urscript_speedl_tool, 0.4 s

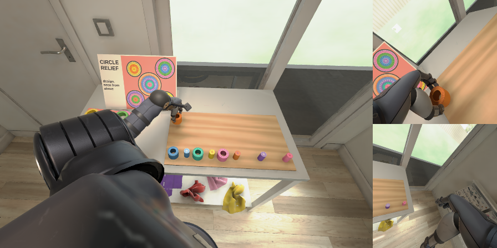R 405 262 143, 0 100 0, 75 0 66, 96, tips 15 -12 123, 21 106 124, 4 106 125, -13 107 122, -28 104 102. L -48 605 527, 1 100 -1, -31 0 -95, 42, tips 15 -17 124, 24 -74 125, 6 -74 125, -10 -42 56, -22 -42 51. Base. Head 49 52. Camera 712, 0 79 62, 100 0 0

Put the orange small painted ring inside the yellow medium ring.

speedl(in_tool([0.000, 0.000, 0.000, 0.00, 0.00, 0.00]), a=5) # right
rq_move(0) # right
set_thumb([0.000, 0.000, 0.000]) # right
set_index([0.000, 0.000, 0.000]) # right
set_middle([0.000, 0.000, 0.000]) # right
set_ring([0.000, 0.000, 0.000]) # right
set_little([0.000, 0.000, 0.000]) # right
speedl(in_tool([-0.242, 0.002, 0.000, 0.00, 0.00, -0.43]), a=5) # left
rq_move(182) # left
set_thumb([0.000, 0.000, 0.000]) # left
set_index([0.000, 0.000, 0.000]) # left
set_middle([0.000, 0.000, 0.000]) # left
set_ring([0.000, 0.000, 0.000]) # left
set_little([0.000, 0.000, 0.000]) # left
set_base([0.000, 0.000, 0.000])
set_head([0.00, 0.00])
